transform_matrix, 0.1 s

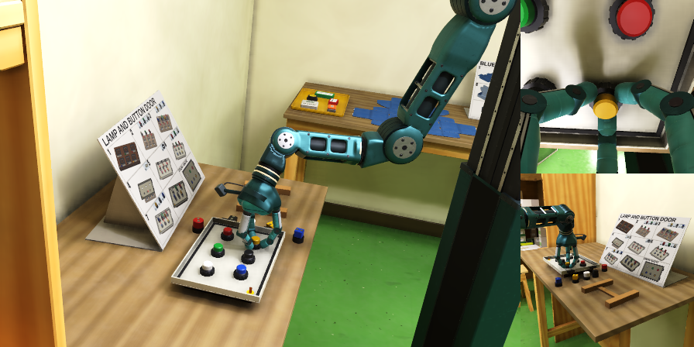R 497 -25 44, -1 0 -100, -79 -61 1, 19, tips 0 -19 151, 14 8 152, -15 9 152. Base. Camera 773 982 696, -24 -88 -42, -97 22 9
matrix: 0.611 -0.791 -0.007 0.497 -0.792 -0.611 0.001 -0.025 -0.005 0.005 -1.000 0.044; gripper: 0.019; thumb: 0.000 -0.019 0.151; index: 0.014 0.008 0.152; middle: -0.015 0.009 0.152
base: 0.000 0.000 0.000

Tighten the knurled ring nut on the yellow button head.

matrix: 0.234 -0.972 -0.001 0.498 -0.972 -0.234 -0.003 -0.023 0.003 0.001 -1.000 0.043; gripper: 0.004; thumb: 0.000 -0.008 0.146; index: -0.003 -0.001 0.142; middle: 0.001 -0.001 0.142
